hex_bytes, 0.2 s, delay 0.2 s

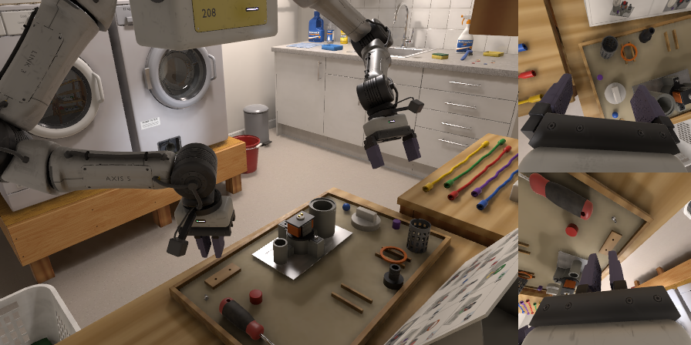R -107 436 586, 6 99 12, -99 4 14, 16. L 315 378 834, 20 80 -56, -94 0 -34, 94. Base. Camera 570, -2 43 90, 100 4 0

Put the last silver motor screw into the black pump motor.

82384D9B57CF8616C5D53800800800800800800000800800800
